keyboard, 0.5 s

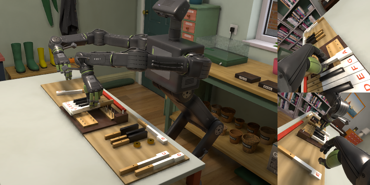R -368 557 1474, 17 95 -26, 44 -30 -84, 19, tips 15 30 124, 24 64 126, 7 63 125, -10 40 66, -22 39 60. L -204 599 1230, 0 100 -3, -57 3 82, 7, tips 15 -36 124, 24 -58 126, 6 -58 125, -10 -42 56, -22 -42 51. Base. Camera 675, 1 40 92, 100 -4 0

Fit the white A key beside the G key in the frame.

L> f8 w2 j1 x7
